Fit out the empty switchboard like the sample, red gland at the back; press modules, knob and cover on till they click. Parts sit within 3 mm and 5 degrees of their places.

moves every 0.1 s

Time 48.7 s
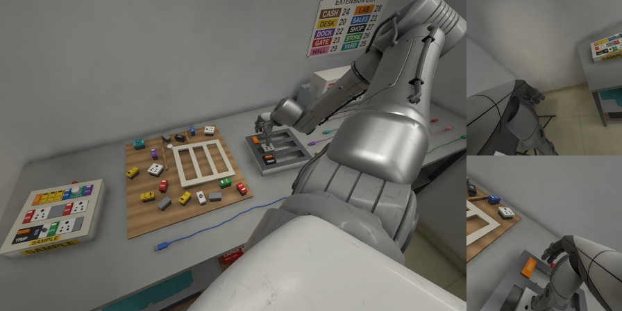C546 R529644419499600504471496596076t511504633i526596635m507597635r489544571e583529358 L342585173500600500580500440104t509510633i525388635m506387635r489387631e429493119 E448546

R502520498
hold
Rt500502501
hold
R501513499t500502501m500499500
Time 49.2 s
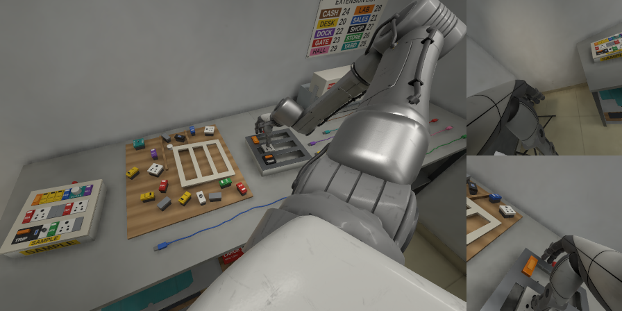C546 R529645419499600502471497596075t511505633i526596635m507597635r489544571e583530358 L342585173500600500580500440104t509510633i525388635m506387635r489387631e429493119 E448546

R501505500
R500496500503500501500
R492485501503497501500
R481476502502493501500
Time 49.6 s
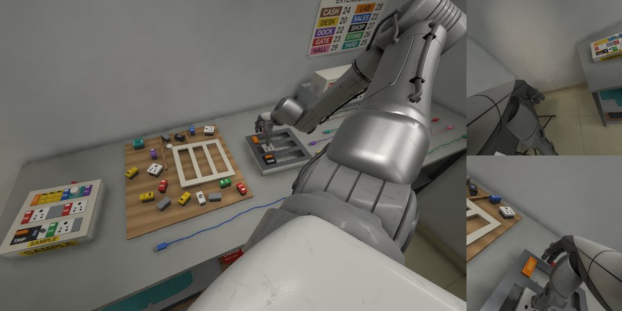C546 R528642417499600503469496595073t511507634i526596635m507596635r489544571e582527356 L342584172500600500580500440104t509510633i525388635m506387635r489387631e429493118 E448546

R466477503502491500500t500499500
R455484504501491500500
R449491504500493500500
R448494505500494500500
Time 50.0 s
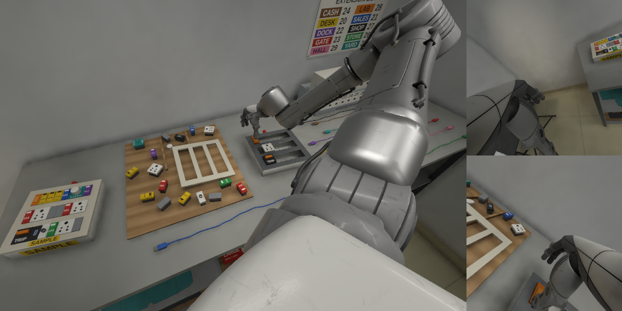C546 R511636420498600504459496591074t511506634i526596635m507596635r489544571e582532358 L342585172500600500580500440104t509510633i525388635m506387635r489387631e429493118 E448546

R447497504500494500500
R447497505500494500500
R447497504500494500500
R448497504500495499500
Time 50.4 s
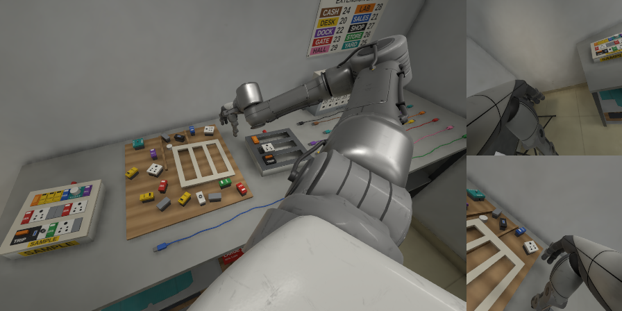C546 R489635422498600503451497587074t511506634i526596635m507596635r489544571e578549364 L342584172500600500580500440104t509510633i525388635m506387635r489387631e429493118 E448546

R448498504500495500500
R447498505501495500500
R448499505501495500500
R448500505500495500500e458526514
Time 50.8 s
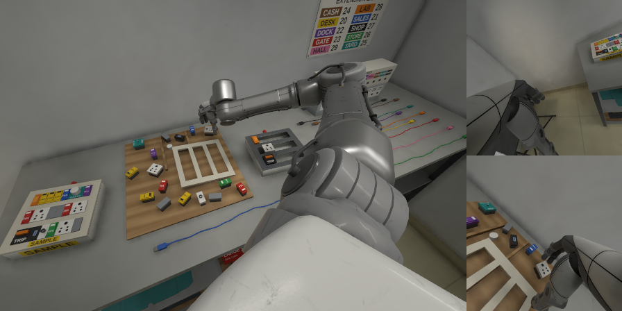C546 R470634423499600502446497584074t511506634i526596635m507596635r489544571e564564371 L342585172500600500580500440104t509510633i525388635m506387635r489387631e429493118 E448546

R448501505500495500500e456524512
R447500505500495500500e454521510
R448502504500495500500e453519508
R448502504501494500500
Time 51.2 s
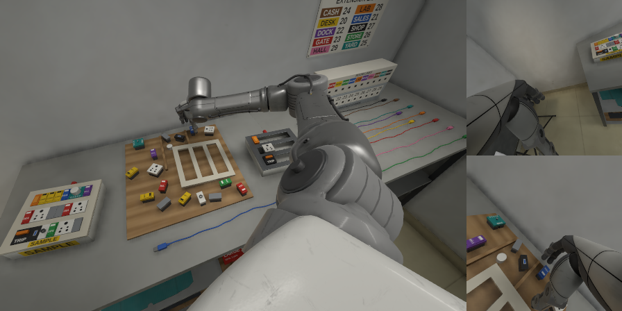C546 R446635426499600501439499579074t511506634i526596635m507596635r489544571e545572375 L342585172500600500580500440104t509510633i525388635m506387635r489387631e430493118 E448546

R449505504501494500500
R449505505500494500500
R454508505500493500500
R462509504500492501500
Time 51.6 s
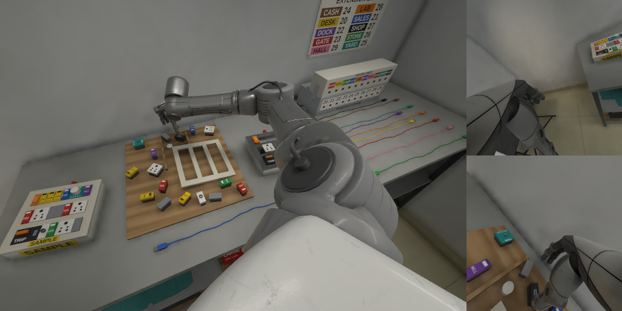C546 R425638428500600500432500573074t511506634i526596635m507596635r489544571e525578375 L343585172500600500580500440104t509510633i525388635m506387635r489387631e430493118 E447546

R476510503501493501500
R489508502501495500500
R497505501
R500502500500499501500
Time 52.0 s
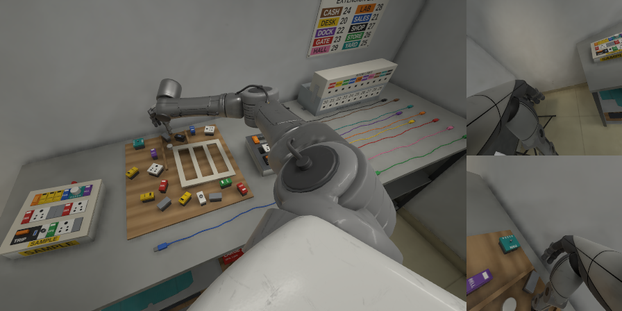C546 R418641428500600500426500568074t511506634i526596635m507596635r489544571e517580374 L343585172500600500580500440104t509510633i525388635m506387635r489387631e430493118 E448546

R502500500
hold
R502501500i500498500m500498501
R501509500t501503500i500495500m500495501
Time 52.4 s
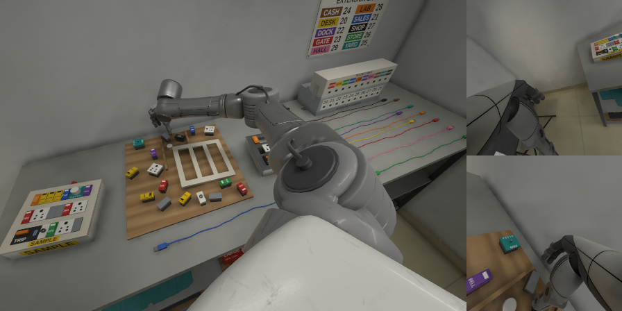C546 R418642429500600500426500567074t511506634i526596635m507596635r489544571e517580374 L343585172500600500580500440104t509510633i525388635m506387635r489387631e430493118 E448546

R501518500500501499500t501507500i500492500m500492500
R502522500t502510500i500490500m500490500
R501521499500501500500t502510500i500489500m500489500
R501515499t502510500i500489500m500489500
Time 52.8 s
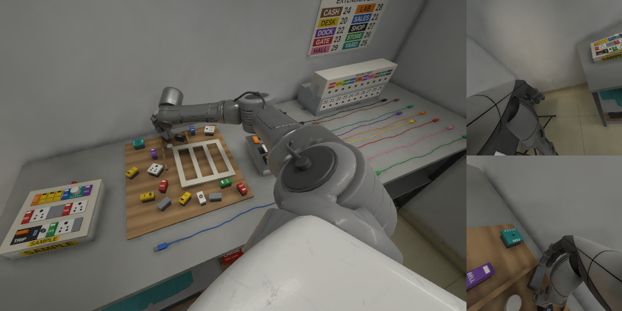C546 R418649429501600500427500568056t513514634i526586635m507586636r489544571e516584373 L343585172500600500580500440104t509510633i525388635m506387635r489387631e430493118 E448546

R501508499t502509500i500495500m500495500
R502503500t500503500i500496500m500496500
Rt500501499m500498499
Rt500505499i499496499m500496499r500500498
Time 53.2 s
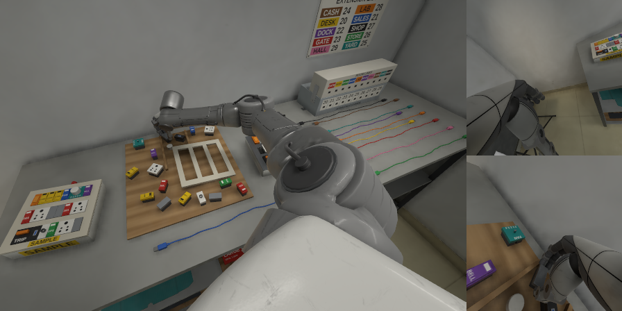C546 R418652429500600500427500568042t513520634i526578636m507578635r489544571e515586372 L343585172500600500580500440104t509510633i525388635m506387635r489387631e430493118 E448546

Rt500510498i499495499m500495498r500500497
Rt500511499r500500497
Rt501512498i500494499m499494499r500500497
Rt500511498r500500497
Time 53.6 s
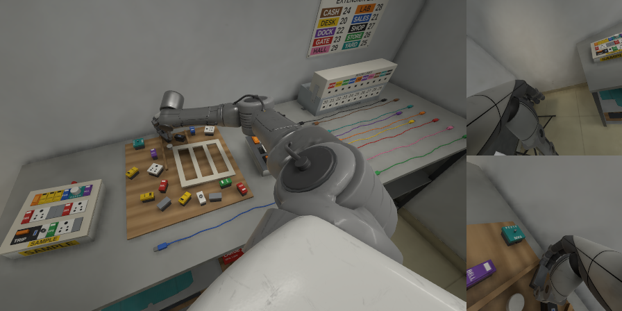C546 R418652429500600500427500568040t514521634i526578635m507578635r489544567e515586372 L343585172500600500580500440104t509510633i525388635m506387635r489387631e430493118 E448546

Rt500511498r500500497
R501499499t500511498i499494499r500501497
R501490499t500511498r500501497
R502480499t500511498r500501497e502488505
